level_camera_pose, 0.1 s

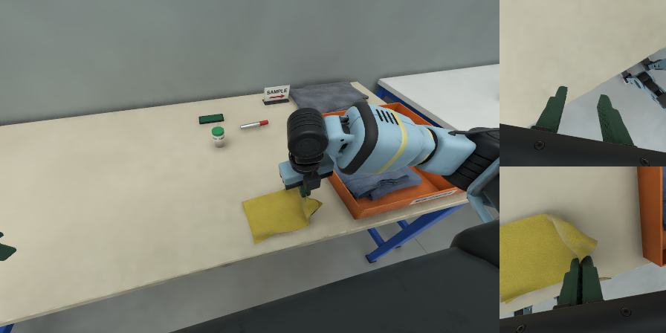R 147 430 297, 21 98 5, 95 -21 22, 3. L -422 327 120, 4 100 8, 86 0 -51, 40. Base. Head -14 48. Camera 520, 0 74 67, 100 0 0
R537608324521598505595479522003 L395582280504600508586500449040 B500500500 E500500

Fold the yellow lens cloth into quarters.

R532607323528596507593471522000
